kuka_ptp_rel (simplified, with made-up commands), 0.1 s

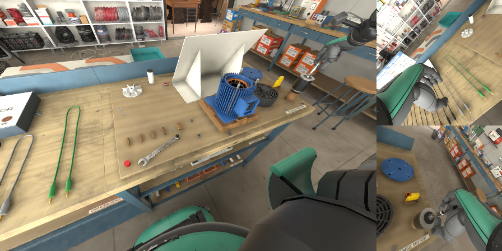R joints 119 92 -90 59 72 -70 10, 394 -783 186, 0 0 -100, 70 -71 0, 11, tips 17 29 107, 18 65 108, 6 44 74, -10 41 66, -21 39 60. L joints 97 97 -52 129 99 -85 25, 378 325 275, 0 0 -100, -98 18 0, 40, tips 15 -19 124, 21 -74 126, 4 -75 125, -12 -75 122, -27 -77 109. Torso joints 229. Base. Head -25 43. Camera 135 -35 415, 56 -31 -77, -41 -91 6

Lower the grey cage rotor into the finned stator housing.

R: PTP_REL {A1 0.01, A2 -0.02, A3 -0.03, A4 -0.06, A5 0.02, A6 0.02, A7 -0.02}
R: GRIP(11.1)
L: GRIP(40.0)
